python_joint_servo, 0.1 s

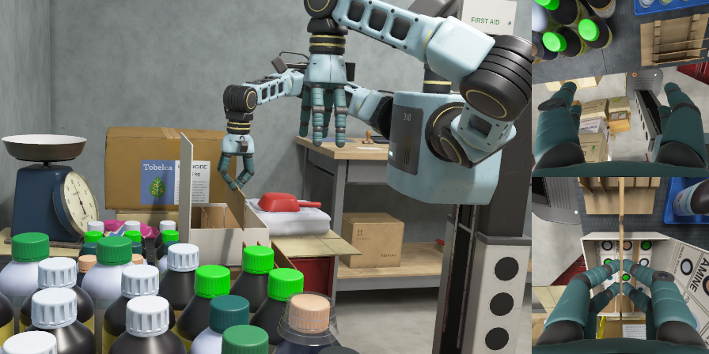R joints 116 42 -117 100 105 -80 44, 487 -189 951, 1 -4 -100, 99 15 1, 0, tips 19 -5 130, 19 8 130, -19 7 130, -19 -5 130. L joints 144 66 -111 112 -59 109 -43, 371 289 1137, 0 0 -100, 0 -100 0, 112, tips 19 66 131, 19 -66 131, -19 -66 131, -19 66 131. Torso joints 653. Base. Camera 565 1209 1226, -11 -98 -18, -99 10 6
right.servo_j([2.020, 0.730, -2.037, 1.743, 1.840, -1.388, 0.764])
right.gripper.move(0.000)
right.move_thumb(0.019, -0.005, 0.130)
right.move_index(0.019, 0.008, 0.130)
right.move_middle(-0.019, 0.007, 0.130)
right.move_ring(-0.019, -0.005, 0.130)
left.servo_j([2.517, 1.158, -1.937, 1.946, -1.036, 1.908, -0.759])
left.gripper.move(0.112)
left.move_thumb(0.019, 0.066, 0.131)
left.move_index(0.019, -0.066, 0.131)
left.move_middle(-0.019, -0.066, 0.131)
left.move_ring(-0.019, 0.066, 0.131)
torso.move(0.653)
base.move(0.000, 0.000, 0.000)

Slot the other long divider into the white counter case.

right.servo_j([2.049, 0.895, -2.090, 1.763, 1.792, -1.420, 0.627])
right.move_thumb(0.019, 0.016, 0.117)
right.move_index(0.019, -0.025, 0.108)
right.move_middle(-0.019, -0.024, 0.108)
right.move_ring(-0.019, 0.026, 0.108)
left.servo_j([2.518, 1.156, -1.937, 1.944, -1.036, 1.910, -0.759])
